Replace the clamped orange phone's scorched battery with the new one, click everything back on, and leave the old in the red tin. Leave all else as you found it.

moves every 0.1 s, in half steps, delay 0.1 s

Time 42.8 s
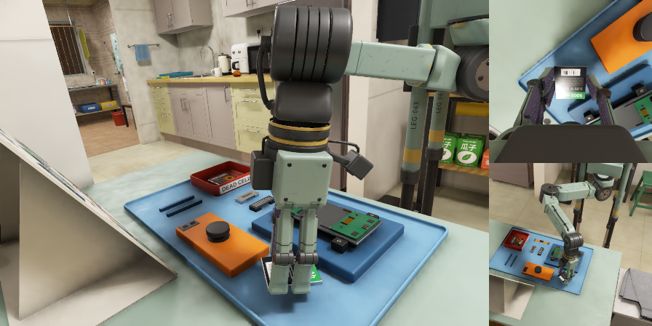C520 R508556328486599497481501598056e533498420

R522472529497436501500e505500546
R522478529499434502500e506504549
R521482531500432500500e506510544
R523486531498432499500e506516544
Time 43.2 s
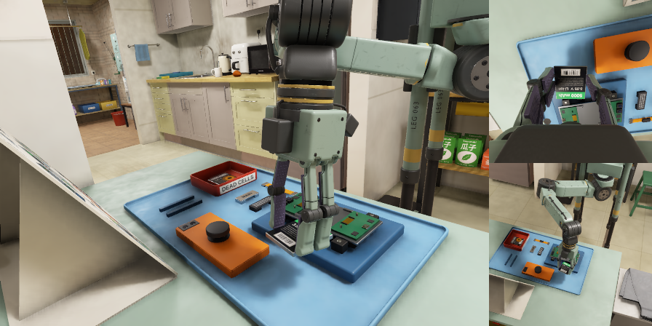C520 R512550334489599489438501578056e534499431

R524490529498434499500e506518542
R524492529498434499500e507520541
R521494531498434499500e506520532
R521496531499434497500e506524532
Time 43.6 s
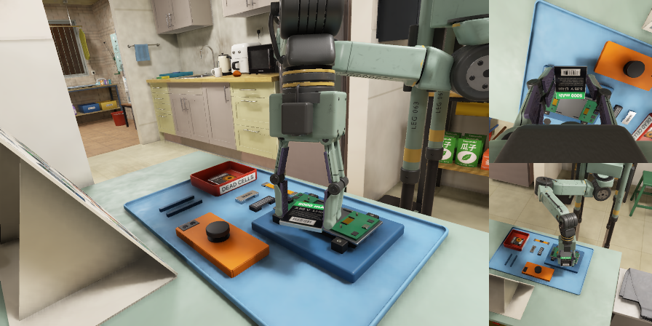C520 R518548341496598483408502538056e535503440

R523498531501434498500e505524527
R524500529498434499500e505526523
R524502529498434499500e504522518
R524504529501434498500e502522511
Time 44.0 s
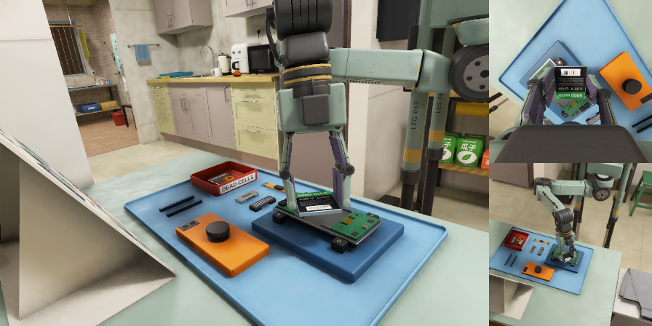C520 R522547347505598482401503490056e536509445

R523508531501432498500e502524511
R521512531499436497500e504524514
R517516525501448498500
R514520520501460498500
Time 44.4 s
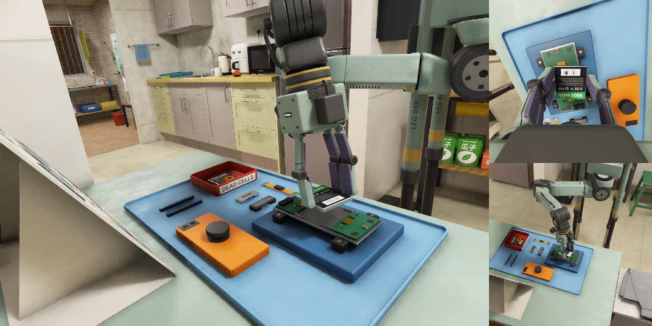C520 R527549354514598486417504445056e537514448

R509520511501476498500
R503518503
R500510500
hold
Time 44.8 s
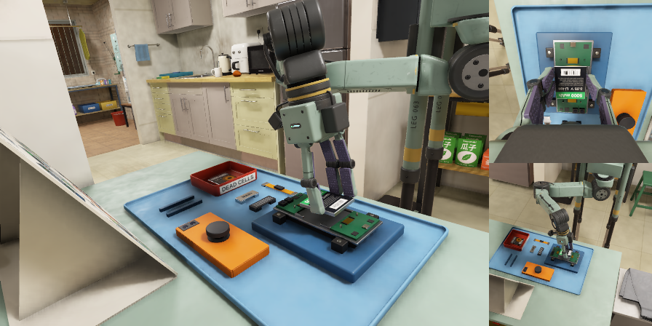C520 R529553356517598489426505433056e537517448

hold
R498506499
R498512499
R500512500
